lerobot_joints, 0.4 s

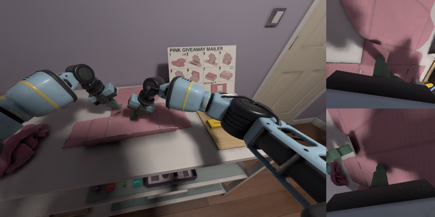R joints 116 9 -81 64 -84 64 -128, 632 73 16, 8 55 -83, 0 -83 -56, 0. L joints 120 25 -77 59 93 -77 37, 701 150 41, 16 -37 -92, 5 -92 38, 0. Torso joints 283. Base. Head -9 40. Camera 233 -14 394, 76 -12 -64, -16 -99 0
{"right_j1.pos": 116.2, "right_j2.pos": 9.0, "right_j3.pos": -80.7, "right_j4.pos": 64.4, "right_j5.pos": -84.1, "right_j6.pos": 63.7, "right_j7.pos": -127.7, "right_grip.pos": 0, "left_j1.pos": 119.7, "left_j2.pos": 25.3, "left_j3.pos": -76.8, "left_j4.pos": 59.4, "left_j5.pos": 93.4, "left_j6.pos": -77.3, "left_j7.pos": 37.2, "left_grip.pos": 0, "t1.pos": 283.3, "forward.pos": 0.0, "left.pos": 0.0, "turn_left.pos": 0.0, "pan.pos": -9.3, "tilt.pos": 40.1}

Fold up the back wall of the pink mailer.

{"right_j1.pos": 115.1, "right_j2.pos": 8.1, "right_j3.pos": -81.5, "right_j4.pos": 63.0, "right_j5.pos": -84.4, "right_j6.pos": 63.7, "right_j7.pos": -128.5, "right_grip.pos": 0, "left_j1.pos": 118.5, "left_j2.pos": 23.0, "left_j3.pos": -77.0, "left_j4.pos": 58.0, "left_j5.pos": 92.2, "left_j6.pos": -75.8, "left_j7.pos": 37.8, "left_grip.pos": 0, "t1.pos": 282.8, "forward.pos": 0.0, "left.pos": -0.1, "turn_left.pos": 0.0, "pan.pos": -9.1, "tilt.pos": 40.1}
